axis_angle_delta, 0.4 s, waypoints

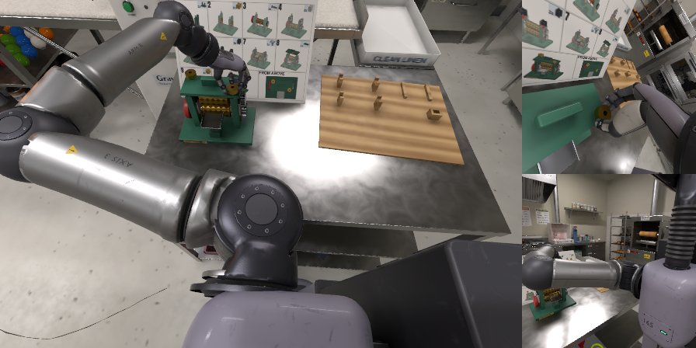R 163 -550 162, 2 1 -100, -89 -45 -2, 22, tips 12 22 104, 20 56 105, 4 57 105, -8 34 49. Base. Head -86 60. Camera 55 -67 571, 4 -50 -87, -100 -7 0

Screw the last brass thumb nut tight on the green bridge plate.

position: -0.1 -0.1 -0.1; rotation: 0.01 0.01 -1.00 58.6; gripper: 0.7; thumb: 0.5 1.7 -0.5; index: -0.1 -0.9 -0.3; middle: 0.1 -0.8 -0.3; ring: 0.0 0.1 -0.2
base: 0.0 0.0 0.0
